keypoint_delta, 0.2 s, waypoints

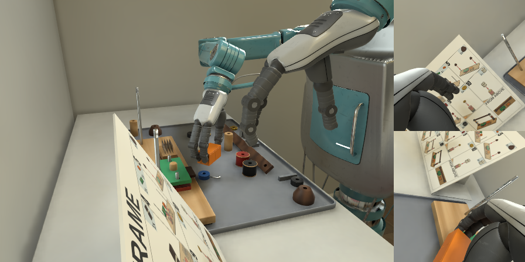R 28 284 590, 0 100 0, -52 0 -85, 53, tips 15 12 124, 21 80 125, 4 80 125. L 117 128 336, 0 100 0, 96 0 28, 96, tips 15 12 123, 21 -106 124, 4 -106 125. Base. Camera 384, 0 37 93, 100 1 0

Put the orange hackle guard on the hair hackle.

R481491524482500492515500507t501511499i500494499m500496499 L500500500 B500500500
